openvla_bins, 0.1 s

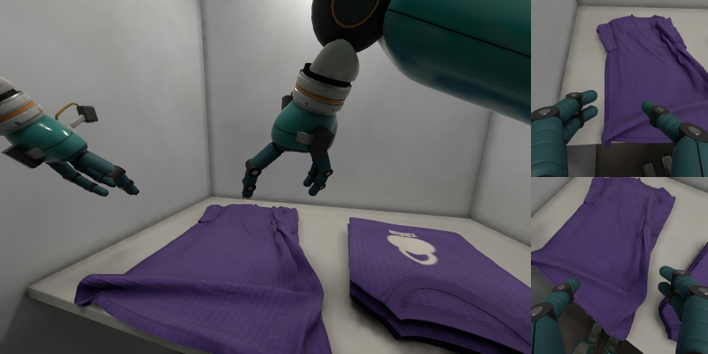R 30 18 310, -20 71 67, 94 -6 34, 105, tips 0 -62 146, 12 60 147, -12 60 147. L -292 20 347, 24 63 74, 94 5 -34, 58, tips 0 38 145, 12 -37 147, -12 -37 147. Base. Head 5 10. Camera 292, 0 -98 -17

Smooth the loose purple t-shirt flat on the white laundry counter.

128 128 128 128 128 128 213 128 128 128 128 128 128 128 128 128 133 123 133 131 128 128 124 128 128 128 128 128 128 128 128 128 128 128 128 128 128
